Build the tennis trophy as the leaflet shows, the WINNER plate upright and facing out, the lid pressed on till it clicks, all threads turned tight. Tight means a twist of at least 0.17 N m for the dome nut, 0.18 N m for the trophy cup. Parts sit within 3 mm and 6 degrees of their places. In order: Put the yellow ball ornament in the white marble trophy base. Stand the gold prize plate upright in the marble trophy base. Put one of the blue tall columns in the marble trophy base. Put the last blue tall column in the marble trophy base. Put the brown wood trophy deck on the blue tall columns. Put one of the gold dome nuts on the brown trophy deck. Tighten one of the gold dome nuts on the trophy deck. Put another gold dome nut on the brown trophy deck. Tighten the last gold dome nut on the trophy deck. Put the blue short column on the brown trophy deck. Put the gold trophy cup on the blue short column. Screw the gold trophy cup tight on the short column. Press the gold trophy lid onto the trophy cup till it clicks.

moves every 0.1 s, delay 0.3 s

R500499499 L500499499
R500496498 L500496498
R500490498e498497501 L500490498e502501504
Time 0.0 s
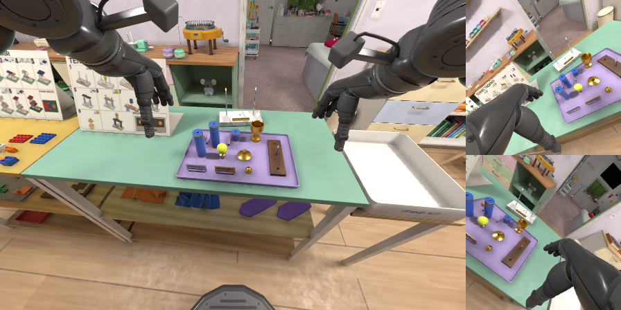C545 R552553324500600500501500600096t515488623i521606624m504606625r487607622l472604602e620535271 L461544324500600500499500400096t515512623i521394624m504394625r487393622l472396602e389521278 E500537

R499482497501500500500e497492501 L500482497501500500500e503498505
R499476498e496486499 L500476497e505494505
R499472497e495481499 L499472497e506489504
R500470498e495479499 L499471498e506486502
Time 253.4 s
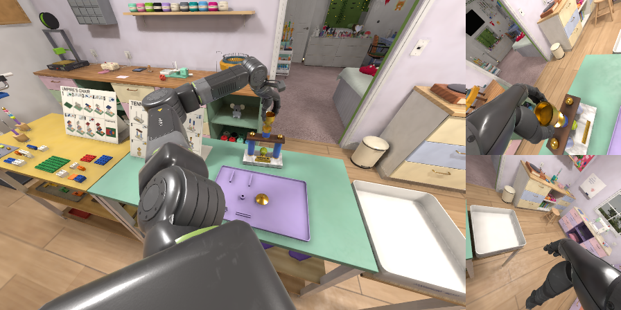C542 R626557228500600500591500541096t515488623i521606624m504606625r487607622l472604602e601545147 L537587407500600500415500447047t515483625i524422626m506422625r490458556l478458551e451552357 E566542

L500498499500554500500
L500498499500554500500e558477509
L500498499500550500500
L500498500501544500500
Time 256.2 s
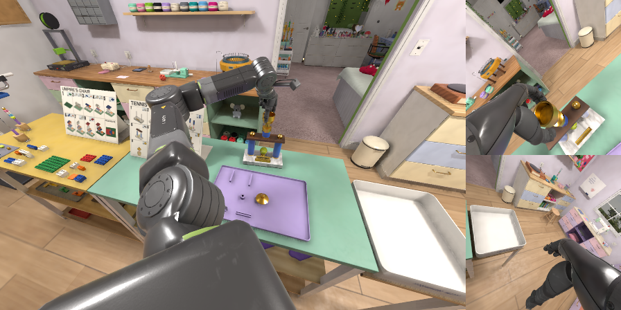C542 R626557228500600500591500541096t515488623i521606624m504606625r487607622l472604602e601545147 L537587407501600499476499403058t515490625i524416625m506417625r490460565l478461559e458548360 E566542

L500499498500467501500
hold
hold
L498498499
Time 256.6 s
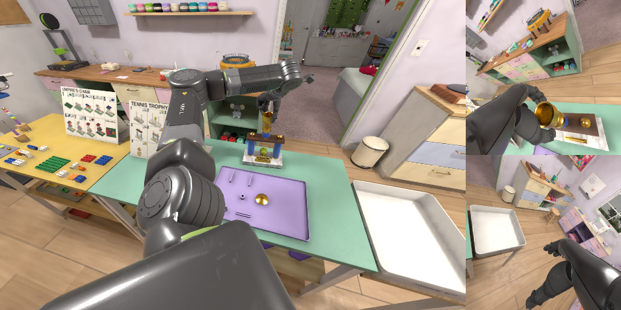C542 R625557228500600500591500541096t515488623i521606624m504606625r487607622l472604602e601545148 L537587408501600500546500411058t515490625i524416625m506417625r490460566l478461559e473540362 E566542

Lt500499500i500501500m500501500
Lt500494500i500507500m500505500
L500499498500502501500t500490500i500505500
Lt500496500i500505500m500505500
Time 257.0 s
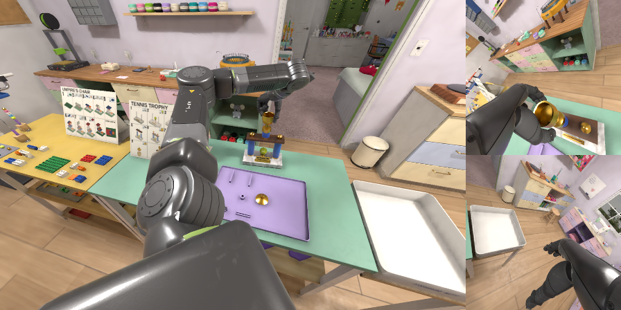C542 R626557228500600500591500541096t515488623i521606624m504606625r487607622l472604602e601545147 L537587408501600500551500414058t515490625i524416625m506417625r490460566l478461559e474540362 E566542

L500499498500503500500t500501500i500500499m500502500
L500499499500503500500t500491499i500506500m500506499r500500499
L500498499500505500500t502474494i499513498m500512496r500500497l501500498
L500498498500508500500t503461488i498520497m500519494e493499499
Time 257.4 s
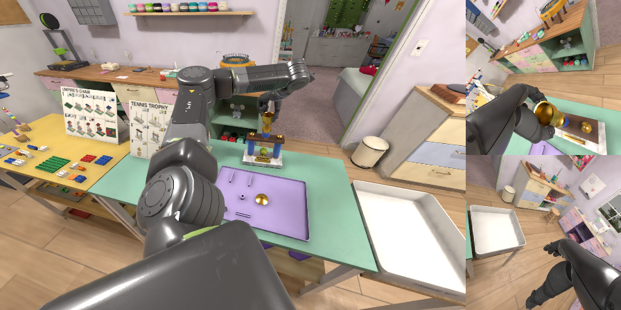C542 R626557228500600500591500541096t515488623i521606624m504606625r487607622l472604602e601545147 L537587407500600500550500413050t515485625i524420625m506420626r490460566l478461559e474540362 E566542

L500498498500512500500t503461488i498520496r500500497l501500497
L500498499500521500500t503461487i498522495m500520494r500500497
L500498499500530500500t502463488i498521496l501500498
L500498499500529500500t502466489i498519496m500518495r500500497l500500498
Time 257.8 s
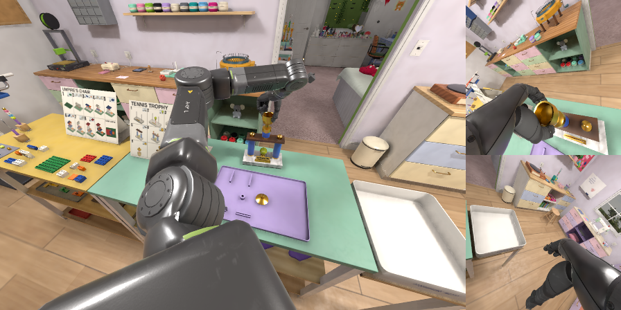C542 R625557228500600500591500541096t515488623i521606624m504606625r487607622l472604602e601545148 L537587407500600500542500409046t516483624i524421625m506422625r490460563l479461558e471540362 E566542

L500498498500522500500t501470491i498517497m500515496l500500498
L500498498500516500500t500473494i499515498m500513497r500499497l500500498
L500498498500513499500t498477495i499513498m501511497r500499497l500499498
L501498498500497500500m501512497l500499498
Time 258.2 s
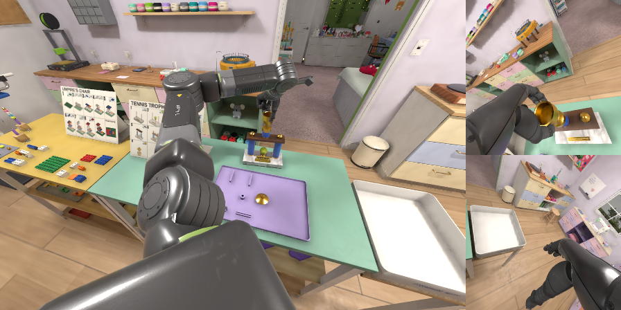C542 R625556228500600500591500541096t515488623i521606624m504606625r487607622l472604602e601545148 L537587407499600500509500400046t517483624i524422625m505423625r490460560l479460555e463544361 E566542

Li499514498r500499498l500499498
hold
hold
Li498513498r500498499l500499499
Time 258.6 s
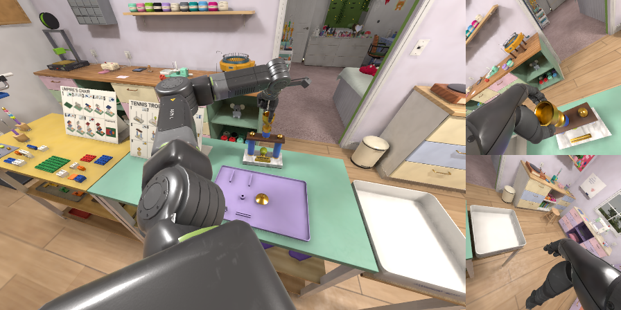C542 R626556228500600500591500541096t515488623i521606624m504606625r487607622l472604602e601545147 L537587407499600500502500400046t516483624i524422625m506422625r490460557l478459552e463545361 E566542

L500499498500501500500t501475494i498514498m500513497
L500499498500504500500
L499498498500507499500t502473494r499499500
L499498498500508499500i498515497m501514496
L500498498500509499500t500473493
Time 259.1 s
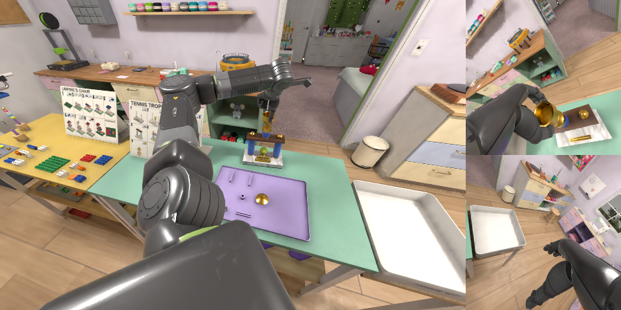C542 R626556228500600500591500541096t515488623i521606624m504606625r487607622l472604602e601545147 L537587407499600500503500400046t515483624i524422625m506422625r490457556l478458551e462545361 E566542

L501499499500509500500i499516497
L501498498500509500500
L501498498500507500500t498472493
L501498498500505499500
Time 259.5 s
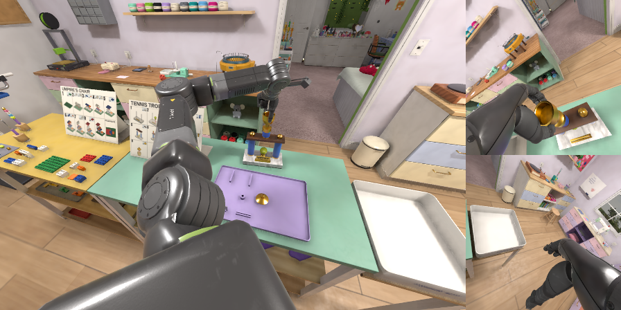C542 R626556228500600500591500541096t515488623i521606624m504606625r487607622l472604602e601545147 L537587407500600500493500400046t517483624i523422625m506423625r490457556l478458551e459547360 E566542

L501498498500504500500
L501498498500504500500t497473494
L501498498500504500500
Lt497474494i499515498m500513497
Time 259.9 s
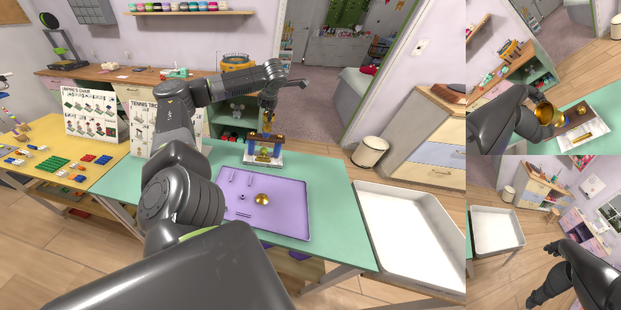C542 R626556228500600500591500541096t515488623i521606624m504606625r487607622l472604602e601545147 L537587407500600500485500401046t517483624i524422625m506423625r490457556l478458551e458548360 E566542

L501498498500504500500
L500499499500500500500
hold
Lt496475494m501512497
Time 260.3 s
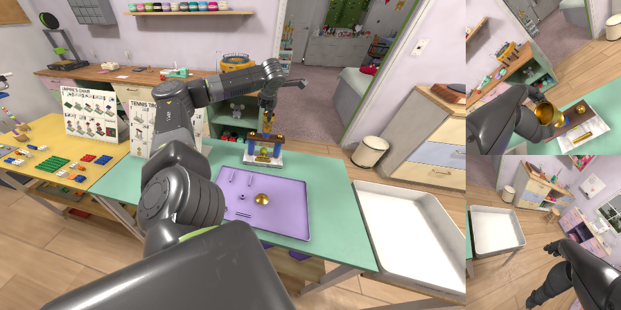C542 R626556228500600500591500541096t515488623i521606624m504606625r487607622l472604602e601545147 L537587407500600500482500402046t517483625i524422625m506423625r490457556l478458551e457548359 E566542

L500499499500500500500
hold
L500498498t498486498i499508499m501507499
Lt500499500i500501500m500501500
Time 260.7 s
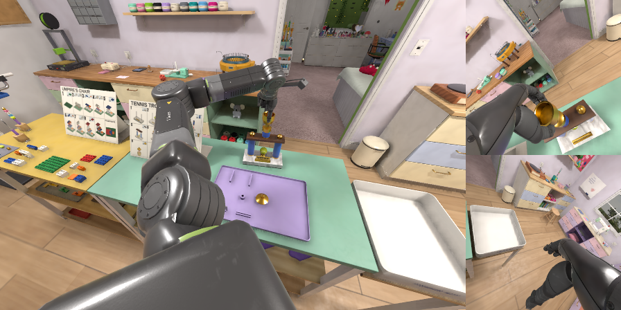C542 R625557228500600500591500541096t515488623i521606624m504606625r487607622l472604602e601545147 L537587408500600500483500401046t516483625i524422626m506423625r490457556l478458551e457548360 E566542

L500497498t500501500i500499500m500499500
Lt500501500i500498500m500498500
L500497498t499501500i500498500m500498500
L500496499t499502500i500498500m500498500
Lt499508500i500493500m500492500r500501502l500501501
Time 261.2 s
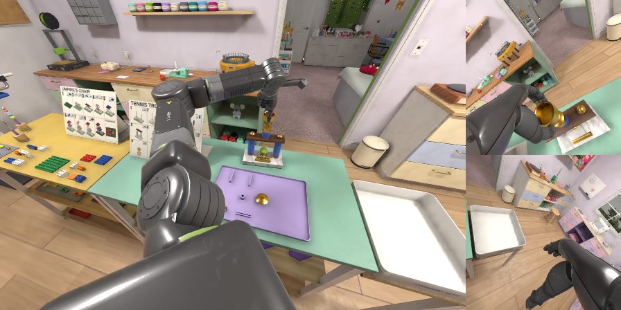C542 R625556228500600500591500541096t515488623i521606624m504606625r487607622l472604602e601545147 L537586407500600500483500402050t517485625i524420626m506421626r490457556l478458551e457548360 E566542

Lr500502506l501502505
L500499499t499505500i499497500m500496500r500501504l501501504
Lr500501506l501502504
Lm501501500r500501505l501501504
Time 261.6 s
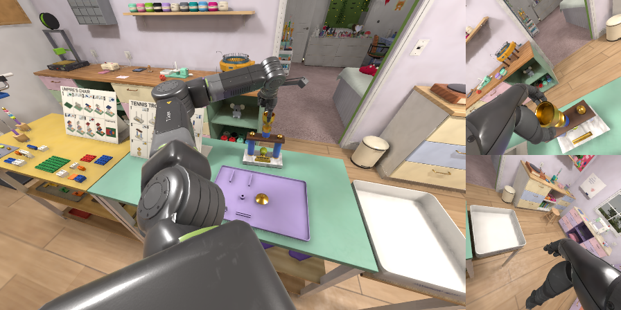C542 R625557228500600500591500541096t515488623i521606624m504606625r487607622l472604602e601545148 L537586408500600500482500402062t516491625i524414626m506414626r490458558l478459552e457548360 E566542

Ll500501504
Lr500501503
L500493498
L500483498500499500500
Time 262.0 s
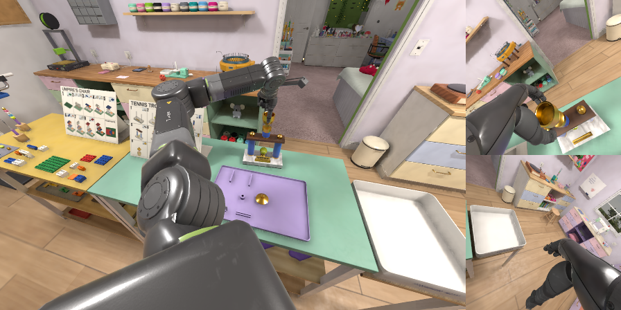C542 R625557228500600500591500541096t515488623i521606624m504606625r487607622l472604602e601545148 L537586408500600500482500402064t515493625i524414626m506414626r490459565l479461558e457548360 E566542

L500472493500497500500
L498463481500494500500
L495468465500491500500
L493485451500489500500
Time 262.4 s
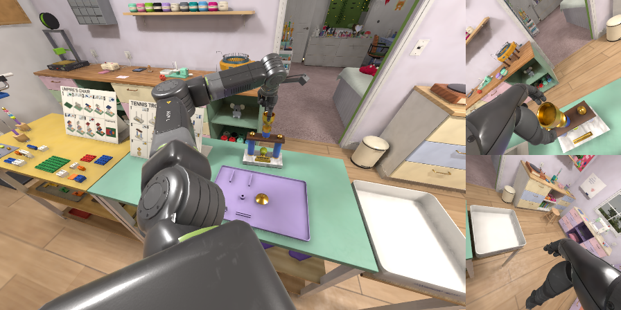C542 R625556228500600500591500541096t515488623i521606624m504606625r487607622l472604602e601545147 L537581407500600500484500401064t515493625i523414626m507414626r490460566l478461559e458547360 E566542

L492502443500489501500
L492512440500489501500
L492514439500489501500
L492516439499489500500
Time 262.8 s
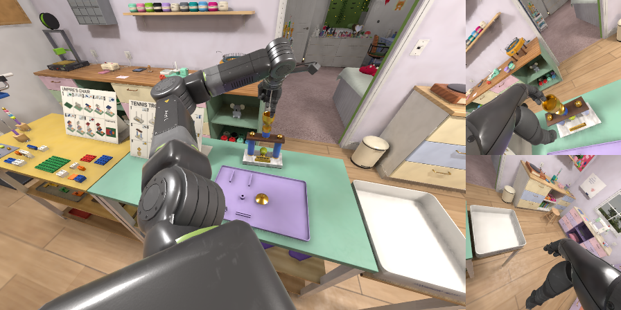C542 R625557228500600500591500541096t515488623i521606624m504606625r487607622l472604602e601545148 L535574391500600500497500400064t515493625i523414626m507414626r490460566l478461559e457546360 E566542

L492519441499489500500e508492501
L492524443499489501500e514487502
L493530447499489501500e518485503
L493538452499489501500e523489504
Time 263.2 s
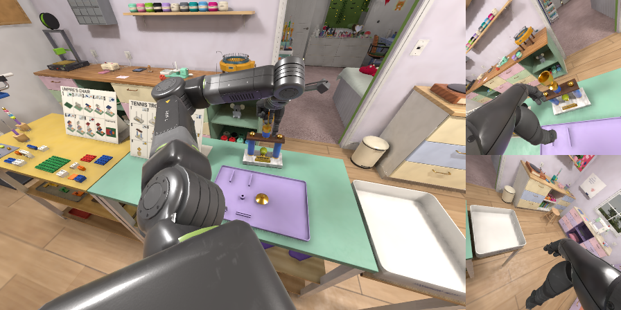C542 R625557228500600500591500541096t515488623i521606624m504606625r487607622l472604602e601545148 L532580368501600501511501401064t515493625i523414626m507414626r490460566l478461559e459546360 E566542

L494546460499488500500e527493504
L496552470499488500500e531498504
L497557479499489501500e531503505
L498559488499489501500e530509504
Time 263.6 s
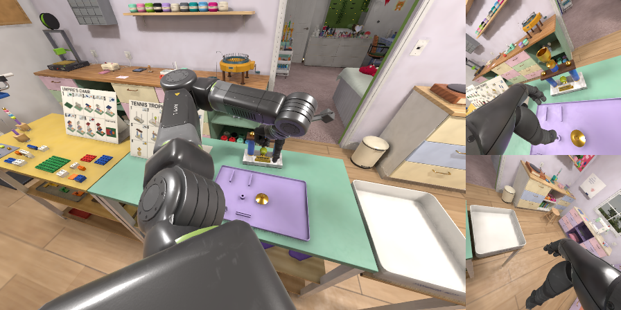C542 R625557228500600500591500541096t515488623i521606624m504606625r487607622l472604602e601545148 L529594350500600501526501404064t515493625i523414626m507414626r490460566l478461559e467541362 E566542

L498559494499489500500e529512502
L499558497499489499500e526518502
Re500498500 L500550499500491499500e521522501
L500539499500494500500e514522501
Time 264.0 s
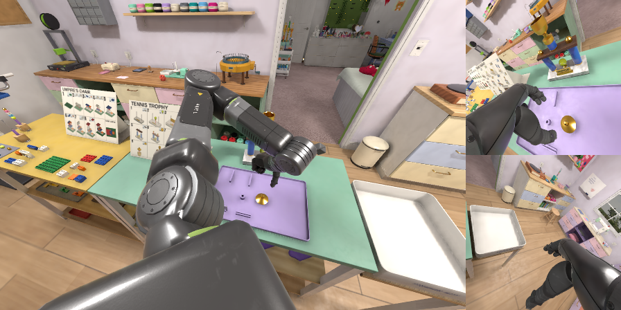C542 R625556228500600500591500541096t515488623i521606624m504606625r487607622l472604602e601545148 L528617344499600500541501409064t515493625i523414626m507414626r490460566l478461559e480543363 E566542

L499524499500497500500e507517500
L499510499
hold
hold
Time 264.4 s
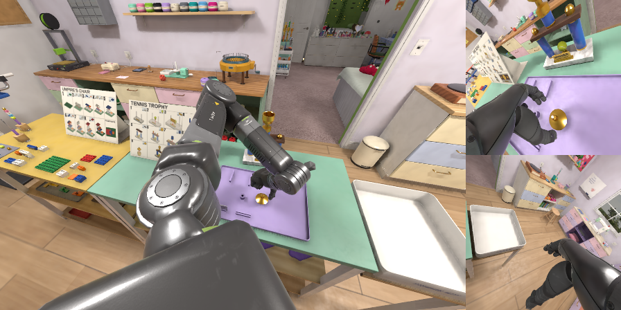C542 R625556228500600500591500541096t515488623i521606624m504606625r487607622l472604602e601545148 L528634343499600500549500413064t515493625i523414626m507414626r490460566l478461559e486551363 E566542

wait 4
L500500500
hold
hold
hold
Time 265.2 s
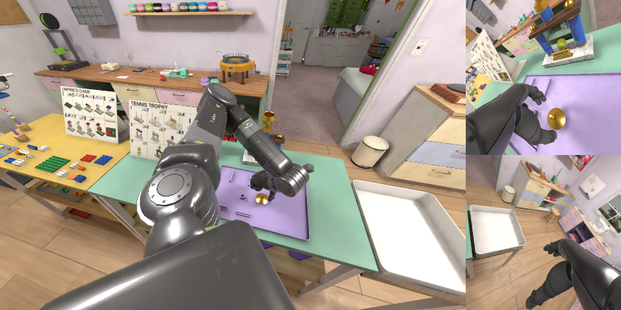C542 R625556228500600500591500541096t515488623i521606624m504606625r487607622l472604602e601545148 L528635344500600500549500413064t515493625i523414626m507414626r490460566l478461559e486552363 E566542

L500500500t500497500i500504500m500505500
L500501500
Lt500497500i500504500m500505500
L499501500t500497500i500504500m500506500
L499501500t500497500i500504500m500506500
L499502500500499500500t500497500i500505500m500506500
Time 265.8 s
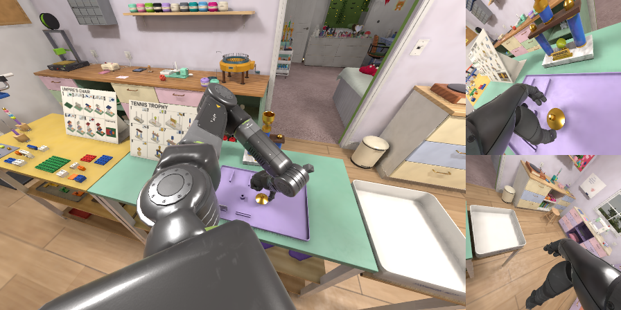C542 R625556228500600500591500541096t515488623i521606624m504606625r487607622l472604602e601545148 L528635344500600500549500413058t515490625i523417626m507418626r490460566l478461559e487552363 E566542

Lt500496500i500505500m500506500
L500502499i500506500m500506500
L500504499t500496500i500506500m500506500
L500508500t500495500i500506500m500506500e500508500
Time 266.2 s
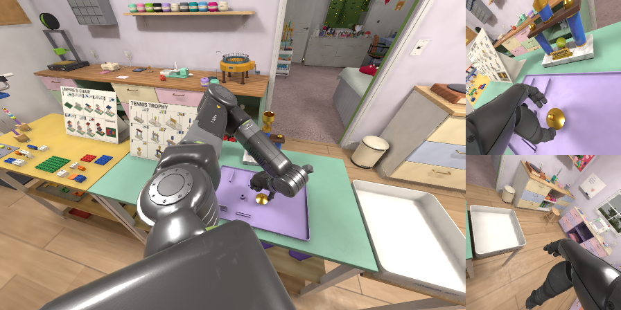C542 R625556228500600500591500541096t515488623i521606624m504606625r487607622l472604602e601545148 L528636344500600500550500413049t515487625i523422626m507425626r490460566l478461559e487553363 E566542

L500510500t500495500i500506500m500506500e500510500
L499512499t499495500i500506500m500506500e500511500
L500510499t499494500i500506500m500506500
L500506499t500494500i500506500m500506500
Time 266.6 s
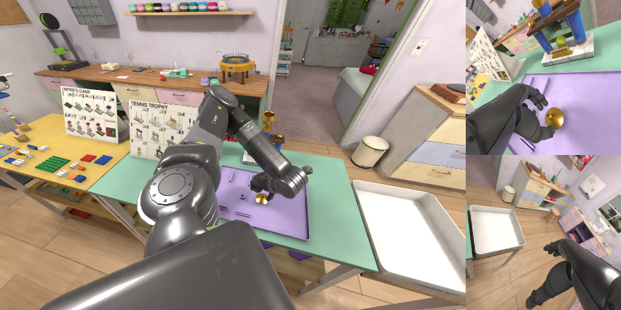C542 R625557228500600500591500541096t515488623i521606624m504606625r487607622l472604602e601545148 L528639344500600500550500413037t516482625i523429626m507432626r490460566l478461559e487555363 E566542

Lt500494500i500506500m500506500
L499500499t500493499i500506499m500506499
Lt500493499i500506499m500506499
Lt500494500i500506500m500506500
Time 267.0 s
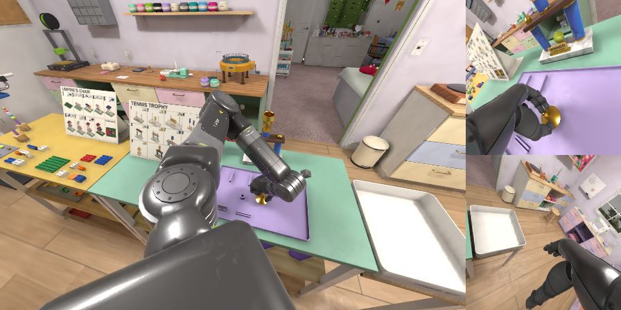C542 R625556228500600500591500541096t515488623i521606624m504606625r487607622l472604602e601545148 L528642344500600500550500413023t515476625i523437626m507439626r490460566l478461559e488557363 E566542

Lt500496500m500505500
Lt500501500i500504500m500500499
L500500500t500497500i500503500m500502499
Lt500490498i499503499m499505498r500500499l501500500
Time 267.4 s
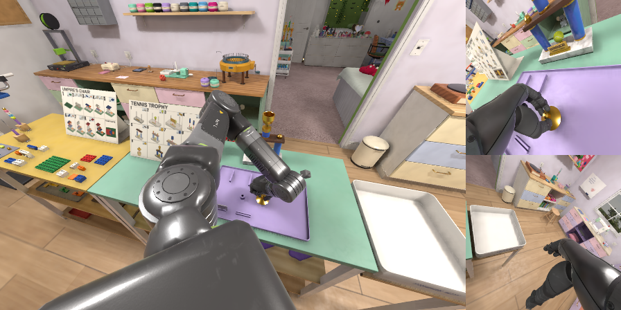C542 R625556228500600500591500541096t515488623i521606624m504606625r487607622l472604602e601545148 L528642344500600500550500413010t515470625i524444626m507446626r490460566l478461559e488557363 E566542

Lt501484496i499505498m499508497r500500497l501499497
hold
Lr500500497
Lt501487496r500500497l501500498
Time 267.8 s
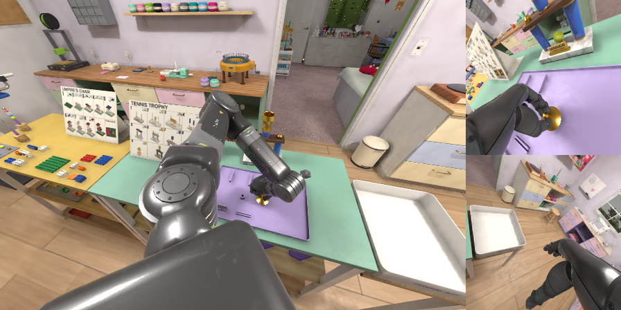C542 R625557228500600500591500541096t515488623i521606624m504606625r487607622l472604602e601545148 L528642344500600500550500413008t515469625i523446626m506446626r490460565l479461559e488557363 E566542

Lt501485495i499505497m499508496l501499498
L500494499t501483494i498507497m499509496r500500497l500500498
L500485499500501500500t501485495i498506497m500508496r500499497l500500498
L500470500500503500500t501488496i498505498m500507497l500500498
L499455500500505500500t500489497i499506498r500499497l500499498
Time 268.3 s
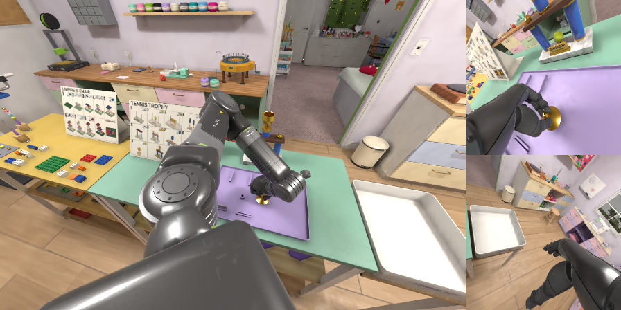C542 R625557228500600500591500541096t515488623i521606624m504606625r487607622l472604602e601545148 L528642344500600500550500413006t515467624i524446625m506446626r490460561l479460554e488557363 E566542

L499445500500507500500l500499498e477481501
L499440501500508500500t500486496i499507498r500499498e477480500
L501439506500508500500t500484495i498507497m500508496l500499499e475482498
L502440511500508500500t501483494i498508497m499509495r500499499e473486498
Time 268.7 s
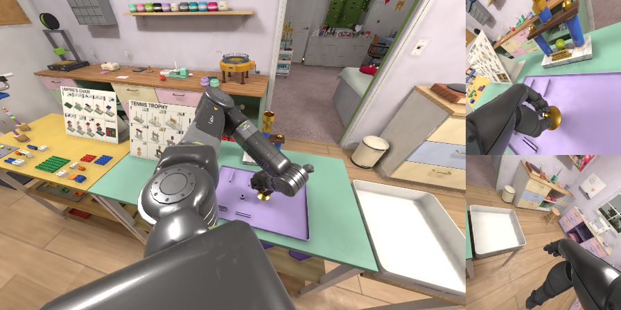C542 R625557228500600500591500541096t515488623i521606624m504606625r487607622l472604602e601545148 L528629344500600500546500411007t516468624i524445625m506447626r490459558l478459552e481552363 E566542

L502443518500508500500r500499499e474489496
L503445525500508500500r500498499e475489495
L504450533500508500500m500509496e475491495
L506454540501508500500t500487496i498507497m501508496
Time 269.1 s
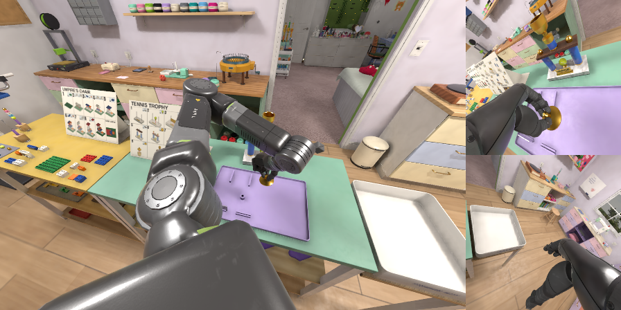C542 R625557228500600500591500541096t515488623i521606624m504606625r487607622l472604602e601545148 L529606347500600500536499407006t515467624i524446625m506447626r490458556l478458551e471546363 E566542

L507460546501508500500t500485495i498508497
L507466550501508501500t500484495m500509496
L507470552501509500500
L508472553501509500500
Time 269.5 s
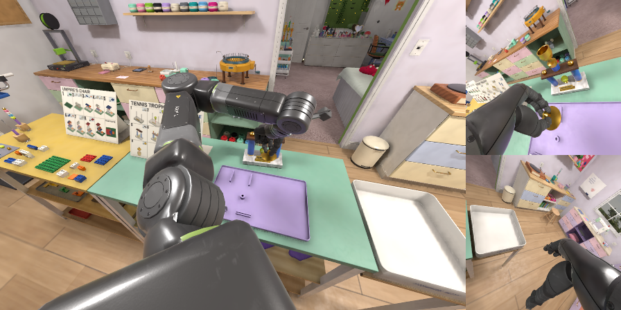C542 R625556228500600500591500541096t515488623i521606624m504606625r487607622l472604602e601545148 L531587361500600500525499403006t516467624i524446625m507447626r490457556l478458551e462544361 E566542

L508474554501508500500
L508476555501508500500
L508482555501508500500
L509489555501508499500e509492501
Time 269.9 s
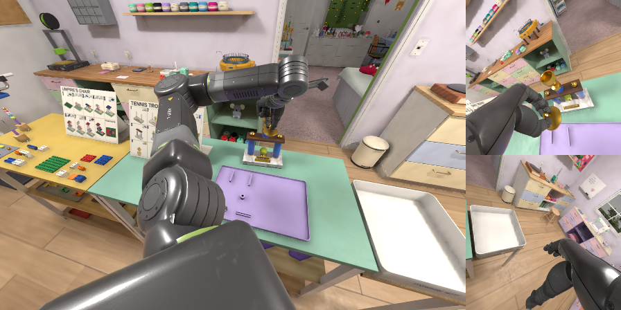C542 R625556228500600500591500541096t515488623i521606624m504606625r487607622l472604602e601545148 L534576381499600499514499401006t516468624i524446625m507447626r490457556l478458551e460544360 E566542

L507500545501507499500e507495501
L505511528502505499500e501499500
L502515512502503500500
hold
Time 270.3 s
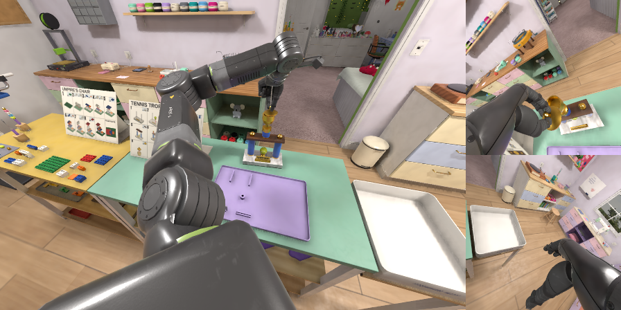C542 R625556228500600500591500541096t515488623i521606624m504606625r487607622l472604602e601545147 L536570403499600499503499400006t516468624i524446625m507447626r490457556l478458551e463542361 E566542

Lt500486496i498506498m498508496
L501499498t500488497i498505498m499507497
hold
Lm500507496
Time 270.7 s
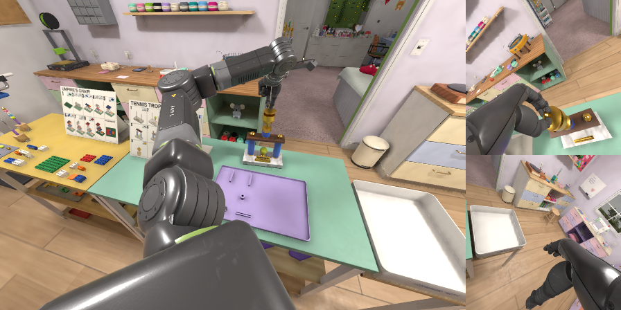C542 R625556228500600500591500541096t515488623i521606624m504606625r487607622l472604602e601545147 L537574408499600500500500400006t516468624i524446625m507447626r490457556l478458551e463542361 E566542

Lt500488496
hold
hold
hold
